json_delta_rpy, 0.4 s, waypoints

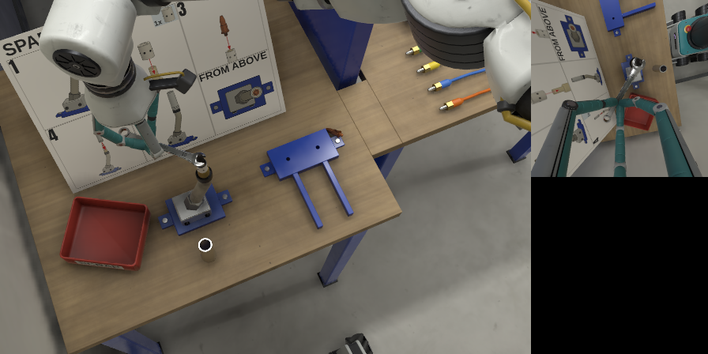R 575 156 210, 4 -3 -100, -73 68 -5, 0, tips 0 -10 198, 4 3 199, -3 3 198. Camera 183 125 980, 34 -14 -93, -35 -94 1

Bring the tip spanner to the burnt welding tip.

{"arm": {"position": {"x": -8.9, "y": 4.7, "z": -1.0}, "rotation": {"roll": -2.1, "pitch": -2.2, "yaw": 4.3}, "grip": 0.28, "thumb": {"thumb_x": 0.0, "thumb_y": 27.7, "thumb_z": -12.0}, "index": {"index_x": -37.0, "index_y": -22.0, "index_z": -23.0}, "middle": {"middle_x": 33.5, "middle_y": -21.2, "middle_z": -20.9}}}
